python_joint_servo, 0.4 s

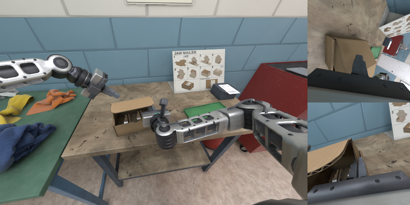R joints 64 37 -97 124 -15 -87 99, 491 -92 106, 96 3 -27, 2 -100 -6, 2. L joints 100 37 -103 83 132 -51 35, 534 56 175, 10 -69 -71, 3 -72 70, 0. Torso joints 412. Base. Head -13 39. Camera 123 -20 445, 75 -18 -63, -23 -97 0
right.servo_j([1.120, 0.638, -1.696, 2.161, -0.259, -1.514, 1.729])
right.gripper.move(0.002)
left.servo_j([1.741, 0.653, -1.801, 1.457, 2.296, -0.886, 0.608])
left.gripper.move(0.000)
torso.move(0.412)
base.move(0.000, 0.000, 0.000)
head.move(-0.235, 0.688)

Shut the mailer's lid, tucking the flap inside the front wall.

right.servo_j([1.119, 0.646, -1.696, 2.173, -0.243, -1.509, 1.721])
right.gripper.move(0.015)
left.servo_j([1.705, 0.621, -1.810, 1.452, 2.352, -0.869, 0.581])
head.move(-0.233, 0.687)
